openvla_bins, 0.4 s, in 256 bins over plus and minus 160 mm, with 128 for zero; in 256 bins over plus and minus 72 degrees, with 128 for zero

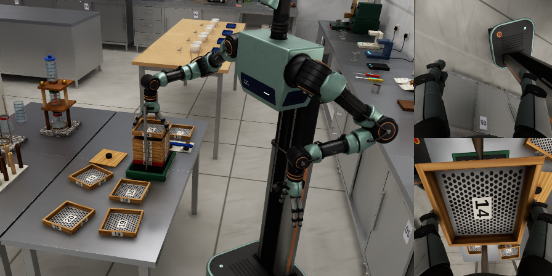R -278 -50 1964, -5 89 46, -99 -11 11, 126, tips 0 -84 140, 12 81 142, -12 81 142. L 315 279 1519, -4 89 45, -22 -45 87, 126, tips 0 75 145, 12 -74 147, -12 -74 147. Base. Camera 1085, 4 -89 -45

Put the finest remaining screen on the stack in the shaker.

129 128 128 128 128 128 255 128 127 128 128 127 128 128 128 128 128 128 128 128 128 128 255 128 128 128 128 128 128 128 128 128 128 128 128
